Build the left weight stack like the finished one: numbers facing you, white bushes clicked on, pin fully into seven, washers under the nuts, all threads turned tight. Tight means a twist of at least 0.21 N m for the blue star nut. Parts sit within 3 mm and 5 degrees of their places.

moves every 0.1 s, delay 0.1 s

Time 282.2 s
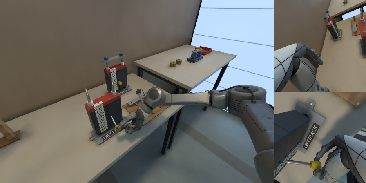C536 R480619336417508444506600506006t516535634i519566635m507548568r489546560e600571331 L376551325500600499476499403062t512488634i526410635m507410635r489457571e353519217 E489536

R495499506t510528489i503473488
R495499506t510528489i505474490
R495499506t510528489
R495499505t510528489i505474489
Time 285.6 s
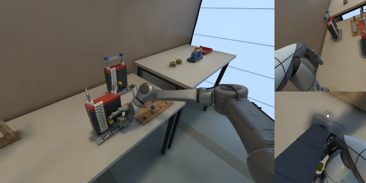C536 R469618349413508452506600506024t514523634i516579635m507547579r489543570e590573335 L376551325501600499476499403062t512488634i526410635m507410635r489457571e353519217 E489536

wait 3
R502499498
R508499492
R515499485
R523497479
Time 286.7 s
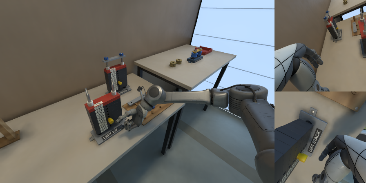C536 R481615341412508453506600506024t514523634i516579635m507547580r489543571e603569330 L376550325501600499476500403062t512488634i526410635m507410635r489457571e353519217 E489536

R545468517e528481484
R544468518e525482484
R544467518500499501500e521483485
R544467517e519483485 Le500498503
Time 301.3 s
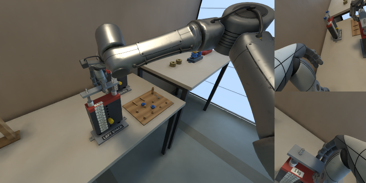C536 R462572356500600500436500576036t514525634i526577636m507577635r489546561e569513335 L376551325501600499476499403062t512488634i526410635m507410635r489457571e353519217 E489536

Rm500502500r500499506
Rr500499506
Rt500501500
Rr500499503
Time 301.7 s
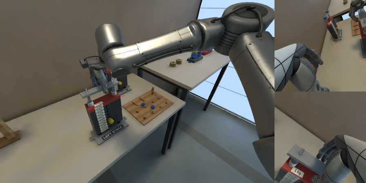C536 R462572356500600500436500576045t514520634i525581636m507581635r489544569e569513335 L376551325501600499476499403062t512488634i526410635m507410635r489457571e353519217 E489536

hold
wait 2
R502496499
R502491499e499493497
R501485499
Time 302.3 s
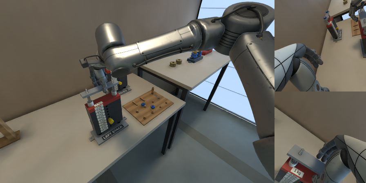C536 R462571356500600500436499576044t514521634i525581636m507581635r489543571e569512334 L376551325501600499476499403062t512488634i526410635m507410635r489457571e353519217 E489536

R501480499
R501479499
R502483499
R502489499
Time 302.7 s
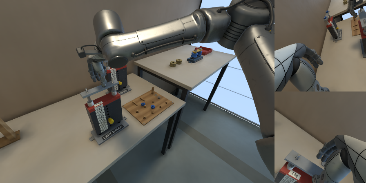C536 R462564356500600500436499576044t514521634i525581636m507581635r489543571e569509333 L376551325501600499476500403062t512488634i526410635m507410635r489457571e353519217 E489536

hold
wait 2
Rt500499500i500501500m500499500
Rt498492501i498509501m499490496
Rt497482501i495520501m498476478
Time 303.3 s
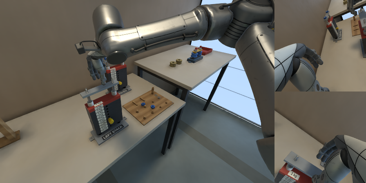C536 R462562356500600500436500576044t514520634i525582636m507580635r489543571e569507332 L376551325501600499476499403062t512488634i526410635m507410635r489457571e353519217 E489536

Rt496474500i494526499m499469458
Rt496478498i493520497m501480454
Rt498487498m501493472
Rm501499489
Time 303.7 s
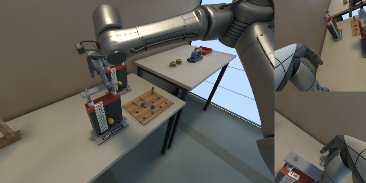C536 R462562356500600500436500576070t509493634i518610635m506547587r489543571e569507332 L376551325501600499476499403062t512488634i526410635m507410635r489457571e353519217 E489536

Rm500500497
Rm500500498
hold
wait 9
R507502505t501504500i500493501
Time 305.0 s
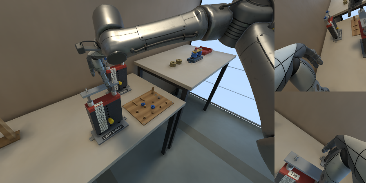C536 R462562356500600500436500576073t509490633i516612634m506547580r489543571e569507332 L376551325501600499476499403062t512488634i526410635m507410635r489457571e353519217 E489536

R515505511500499500500t501508501i500490501
R525509519500498500500t502510501i500489501
R532513524500497500500t502510500i500490500
R536516528500496500500t502510499i500490496e530515499
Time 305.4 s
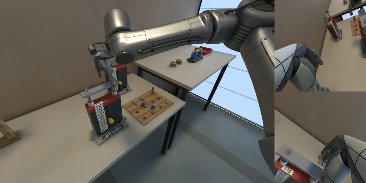C536 R469565362500600500434500575058t510500634i516600635m506547580r489543571e574510333 L376551325501600499476500403062t512488634i526410635m507410635r489457571e353519217 E489536

R538518531500494500500t502510496i500489493e530516498
R538520531500494500500t502510493i500490491e529518498
R538521530500494500500t502509490i500491492e527519498
R538522530500493500500t502509492i500491495e524519498
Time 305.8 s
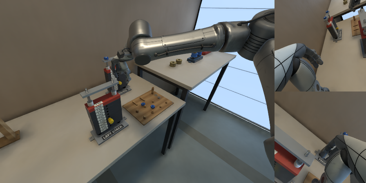C536 R485574376500600500427500569034t513515627i516583625m506547580r489543571e590518331 L376550325501600499476500403062t512488634i526410635m507410635r489457571e353519217 E489536

R538524530500493500500t502509495i501491498e521518498
R537525530500492500500t501508499i500497500
R536526529500492500500t501506500i500497500
R536527529501492500500t500500502i500499500
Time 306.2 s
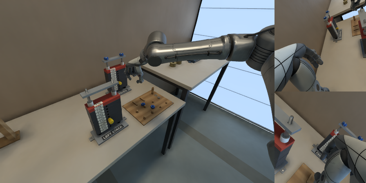C536 R501585389500600499420500560021t515525622i517576624m506547580r489543571e598526330 L376551325501600499476500403062t512488634i526410635m507410635r489457571e353519217 E489536

R535528528501492500500t499497501i501493498m500500499r500500499
R535528528500492500500t500500499i500499500m501500500r500500501
R535529528500492500500t500505498i500498500m501500500r500500501
R534530527501493500500t501504499i500502501m500500501
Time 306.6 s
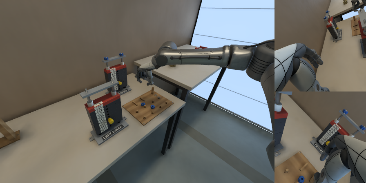C536 R513596400500600499414500551020t515524623i518573623m507547580r489543571e601533331 L376551325501600499476500403062t512488634i526410635m507410635r489457571e353519217 E489536

R533531527501493500500e497523505
R533531526500493499500
R532531526500493499500
R532532525501494500500
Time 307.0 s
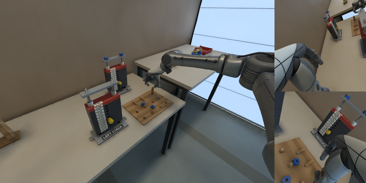C536 R527609411500600499409500542017t516527622i518574624m507547581r489543572e601542332 L376550325500600499476500403062t512488634i526410635m507410635r489457571e353519217 E489536

R531534525501494500500
R530532524501495499500
R525529520500496499500
R519522514
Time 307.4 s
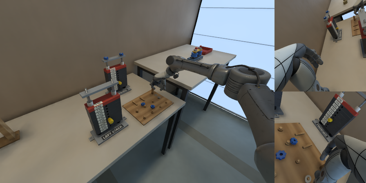C536 R539623422500600500406500535017t516527622i518574624m507547581r489543572e595555335 L376550325500600499476499403062t512488634i526410635m507410635r489457571e352519217 E489536

R513514510501498500500
R507506505
hold
hold
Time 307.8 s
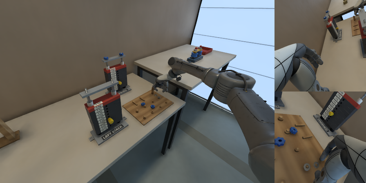C536 R544629426500600500405500532017t516527622i518574624m507547581r489543572e589561337 L376550325500600499476499403062t512488634i526410635m507410635r489457571e353519217 E489536

hold
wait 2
R500498498
hold
hold
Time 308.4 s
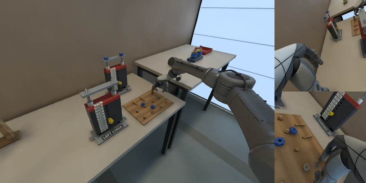C536 R543628426500600500405500533017t516527622i518574624m507547581r489543572e589561337 L376550325501600499476499403062t512488634i526410635m507410635r489457571e353519217 E489536

hold
R499504494
R498510489e506502498
R498517488
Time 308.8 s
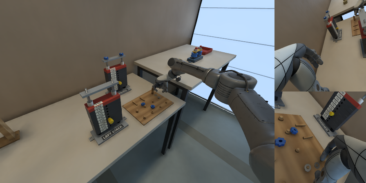C536 R543630424500600500405500533017t516527622i518574624m507547581r489543572e591561337 L376550325501600499476499403062t512488634i526410635m507410635r489457571e353519217 E489536

R499520489
R499520492
R500515496
R500508498500500500500
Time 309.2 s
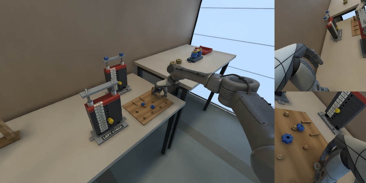C536 R542638421500600500405500533017t516527622i518574624m507547581r489543572e593564336 L376550325501600499476499403062t512488634i526410635m507410635r489457571e352519217 E489536

hold
hold
hold
Rt500503500i500496500
Rt501505500i500495500
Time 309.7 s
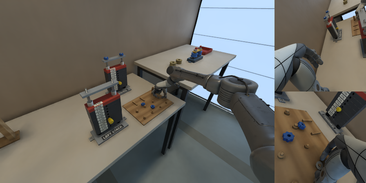C536 R542639421500600500405500533016t516528622i518573624m507547581r489543572e593566336 L376550325500600499476499403062t512488634i526410635m507410635r489457571e353519217 E489536

R500499499i501495500
Rt501505500i501495500
Rt501504500i501495500
Rt501504500i500495500
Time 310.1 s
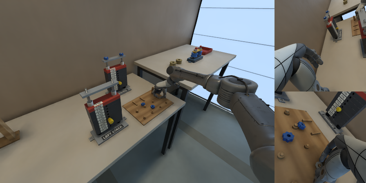C536 R542639421500600500405500533008t517533622i519568624m507547580r489543572e592566336 L376550325501600499476499403062t512488634i526410635m507410635r489457571e353519217 E489536

Rt500501500i500499499
Rt500503499i500496498m500500498r500500498
Rt500504498i500495497m500500496r500500497
Rt500505498r500500497
R501497499t500505499m500500497r500500497
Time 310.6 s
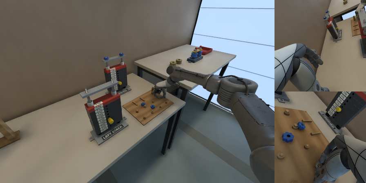C536 R542639421500600500405500533005t517535621i519565623m507547577r489543569e592565336 L376550325501600499476500403062t512488634i526410635m507410635r489457571e353519217 E489536

R501494499t500504499i501496499m500500497r500500497
R501490499t500504499m500500497r500500497
R500487498t500504499m500500497r500500497
R499486497t500504499m500500497r500501497
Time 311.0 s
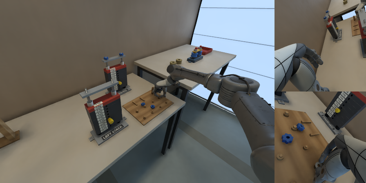C536 R542636421500600500405500533005t517535622i519565623m507547573r489543565e594564335 L376550325501600499476499403062t512488634i526410635m507410635r489457571e353519217 E489536

R498486496
R494483494500501500500t500504499m500501498r500501498e502487501
R489476490500502500500
R484468486500503500500t500504499m500501498r500502499
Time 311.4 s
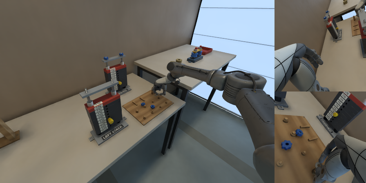C536 R539629419500600500406500534005t517535622i519565623m507548571r489545562e597558335 L376550325501600499476499403062t512488634i526410635m507410635r489457571e353519217 E489536

R480460482500503500500
R477455479500504500500
R476454478500505500500
R475454478500505501500e504470496
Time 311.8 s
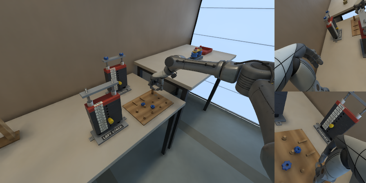C536 R531614412501600500408501539006t517535622i519565623m507548569r489546562e601549333 L376550325501600499476499403062t512488634i526410635m507410635r489457571e353519217 E489536

R475455479499505501500e500469496
R475455478499506500500
R475455478500506500500
R474455477500506501500
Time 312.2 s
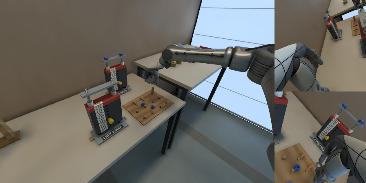C536 R521595404501600500411501546006t517535622i519565623m507548569r489546562e603536330 L376550325501600499476499403062t512488634i526410635m507410635r489457571e353519217 E489536

R473457476500506501500
R471460475499507500500e489473498
R469463473499507500500
R466466471500507500500
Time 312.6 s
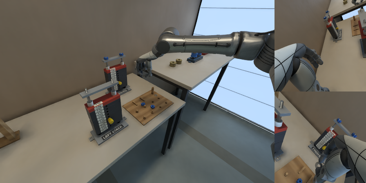C536 R509578394500600500416500554006t517535622i519565623m507548569r489546562e601525328 L376550325500600499476499403062t512488634i526410635m507410635r489457571e352519217 E489536

R465471469500507500500
R463475468500506500500
R462478467499506501500e477481502
R461482466499506501500
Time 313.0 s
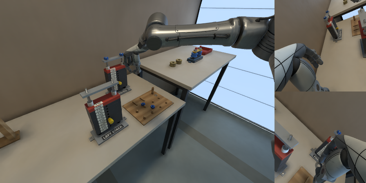C536 R493566382501600500422500562006t517535622i519565623m507548569r489546562e595516328 L376551325501600499476499403062t512488634i526410635m507410635r489457571e353519217 E489536

R459486465500506500500
R459490464500506500500
R459494464500506500500
R459497464500505501500e462487504
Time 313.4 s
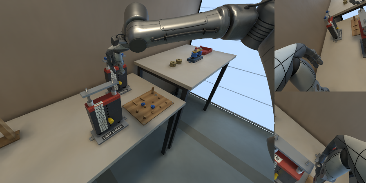C536 R474561365501600500428501570006t517535622i519565623m507548569r489546562e580507330 L376550325501600499476499403062t512488634i526410635m507410635r489457571e353519217 E489536

R458500464500505501500
R460503465500504500500
R463505467500503500500
R470505473500503501500
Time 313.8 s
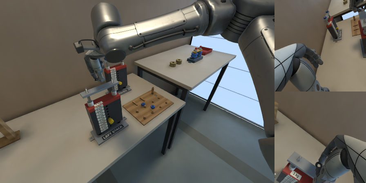C536 R459562353501600500433501574006t517535622i519565623m507548569r489546562e568504330 L376551325501600499476499403062t512488634i526410635m507410635r489457571e353519217 E489536

R479504481
R488502488
R496500494500500500500
R500499498
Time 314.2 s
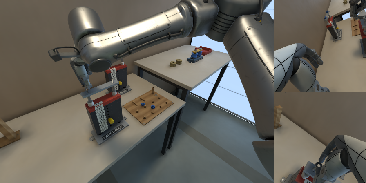C536 R450564346500600500434500575006t517535622i519565623m507548569r489546562e557503331 L376551325501600499476499403062t512488634i526410635m507410635r489457571e353519217 E489536

hold
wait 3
R502500499
R503500500
hold
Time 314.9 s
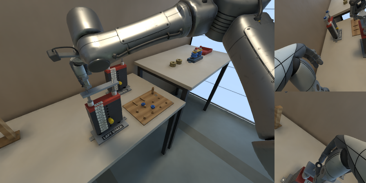C536 R450564346500600500434500575006t517535622i519565623m507548569r489546562e557503331 L376551325501600499476500403062t512488634i526410635m507410635r489457571e353519217 E489536

hold
hold
R501503498e497500500
R501508498
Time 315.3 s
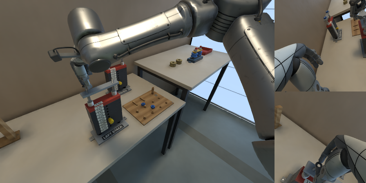C536 R450564346500600500434500575006t517535622i519565623m507548569r489546562e557503331 L376551325501600499476499403062t512488634i526410635m507410635r489457571e353519217 E489536

R501511499
R502512500
R502512499
R501511498
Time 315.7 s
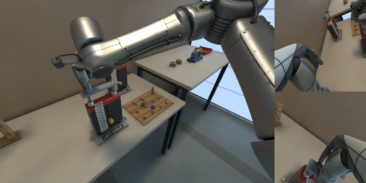C536 R451569346500600500434500575005t517535622i519565623m507548569r489546562e557505332 L376551325501600499476499403062t512488634i526410635m507410635r489457571e353519217 E489536

R501507498
hold
hold
hold
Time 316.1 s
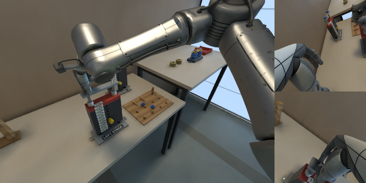C536 R450571346500600500434500575005t517536622i519566623m507548569r489546562e557507333 L376551325501600499476500403062t512488634i526410635m507410635r489457571e353519217 E489536

R501500499t500502499i500498499
Rt500499500i500499500
Ri500501500
Rt500499500
Rt500499500i500502500
